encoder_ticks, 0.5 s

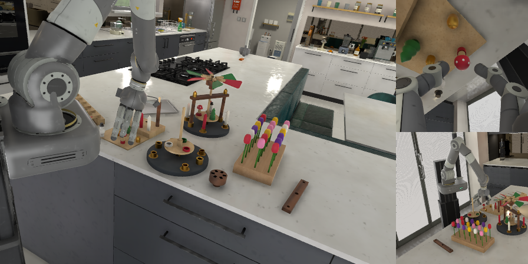R joints -14 31 23 125 -12 41 139, 349 255 69, -24 6 -97, -40 -91 4, 42, tips 0 -34 176, 30 125 157, 0 32 178, -30 125 157. Torso joints 880. Base. Camera -23 -698 569, 56 71 -43, 82 -56 14
1894,2402,2306,3473,1913,2517,3628,42,0,-34,176,30,125,157,0,32,178,-30,125,157,880,0,0,2048

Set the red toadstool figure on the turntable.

1884,2427,2294,3471,1913,2487,3638,42,0,-34,176,30,124,157,0,32,178,-30,125,156,880,0,0,2048
